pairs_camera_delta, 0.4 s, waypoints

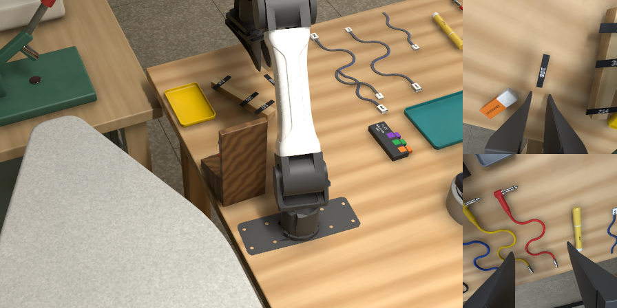R 574 -330 1458, -5 62 78, -97 15 -19, 75. L 66 -184 1456, -2 69 72, -84 38 -39, 22. Camera 946, -1 -70 -72

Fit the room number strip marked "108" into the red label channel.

L: position x=+4 y=+9 z=+5 rotation rx=-0.5 ry=+0.4 rz=-0.7 grip=+1
